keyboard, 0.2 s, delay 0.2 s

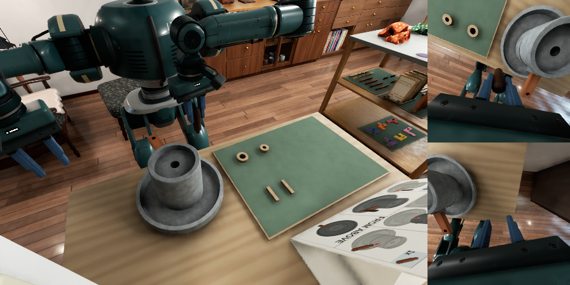R -332 308 255, 3 100 1, -75 3 -66, 34. L -55 339 452, 1 100 1, -82 1 -57, 25. Base. Camera 535, -1 70 71, 100 2 0

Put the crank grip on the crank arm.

L> a44 r3 s7 x25
